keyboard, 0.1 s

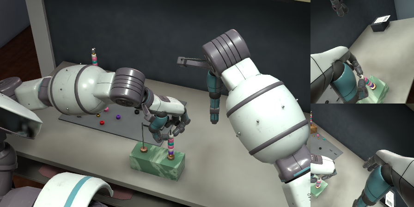R 151 765 991, 0 100 0, 26 0 96, 119, tips 21 -14 152, 30 130 154, 6 130 155. L 19 928 1033, 1 100 1, -82 2 -57, 4, tips 25 -40 133, 27 -75 135, 9 -55 81. Base. Camera 1071, -2 61 79, 100 3 0

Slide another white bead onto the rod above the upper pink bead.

L> z5 index 0 -1 0
